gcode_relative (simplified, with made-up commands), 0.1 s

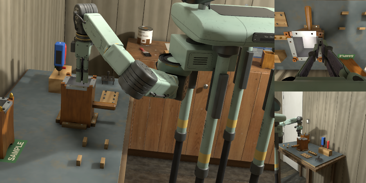R 570 -46 224, 0 0 -100, 26 97 0, 8. Base. Camera 743 1423 816, -24 -89 -39, -97 21 10

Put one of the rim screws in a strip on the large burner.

G91 G1 X0.0 Y0.0 Z-2.3 A0.0 B0.0 C0.0 S0.0
